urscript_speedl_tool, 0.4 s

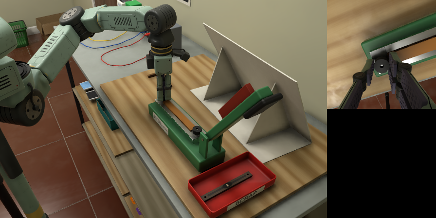R -15 528 776, 0 100 0, 13 0 -99, 25. Camera 638, -2 61 79, 100 3 0

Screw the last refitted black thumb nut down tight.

speedl(in_tool([-0.001, 0.000, 0.000, -0.01, 0.00, 2.02]), a=5)
rq_move(210)
